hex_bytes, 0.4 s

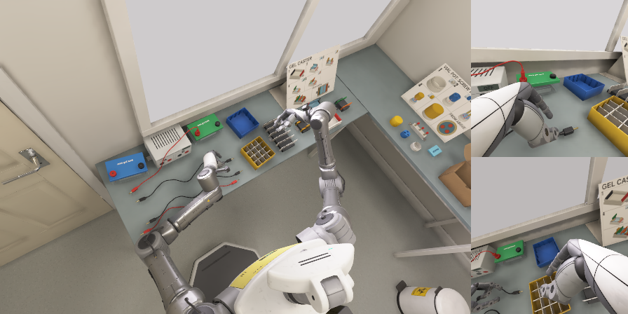R 391 1004 641, -59 70 -40, -13 41 90, 10, tips 15 32 134, 16 69 135, 7 47 80, -11 43 72. L 149 1185 529, 55 78 30, 46 2 -89, 9, tips 16 -32 134, 17 -69 135, 7 -47 80, -11 -44 71. Base. Camera 2029, 17 89 42, 98 -18 0

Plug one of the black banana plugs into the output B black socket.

800800800800800800E808008008008008008008008008008008008007F08028447F983B7C3E8A800800800800800800800800800800800800800800800
